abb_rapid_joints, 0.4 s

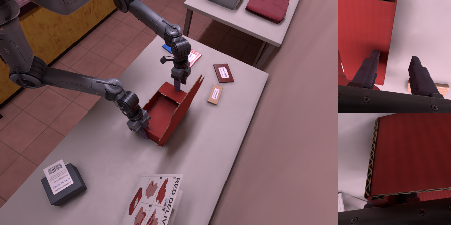R joints -16 5 -34 89 34 -45 5, 352 -122 826, 46 -7 -88, 5 100 -6, 16. L joints -16 5 -7 104 -27 -73 33, 363 167 899, 21 -11 -97, 4 99 -11, 50. Torso joints 639. Base. Camera 572 -433 1732, -18 45 -87, 85 51 9
T_ROB_R: MoveAbsJ [-16.4,5.1,-33.5,88.9,33.6,-45.2,5.0], vmax, fine, tool0;
T_ROB_R: g_MoveTo 16.2;
T_ROB_L: MoveAbsJ [-16.2,4.9,-6.8,104.4,-26.5,-73.1,33.0], vmax, fine, tool0;
T_ROB_L: g_MoveTo 50.2;
Set_torso [638.6];
Set_base [0.0,0.0,0.0];

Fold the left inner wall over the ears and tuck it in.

T_ROB_R: MoveAbsJ [-16.3,5.1,-33.7,86.5,33.3,-41.1,6.3], vmax, fine, tool0;
T_ROB_R: g_MoveTo 14.7;
T_ROB_L: MoveAbsJ [-19.7,7.6,-7.4,105.8,-25.1,-62.8,32.6], vmax, fine, tool0;
T_ROB_L: g_MoveTo 69.7;
Set_torso [637.2];
Set_base [0.1,0.0,0.0];
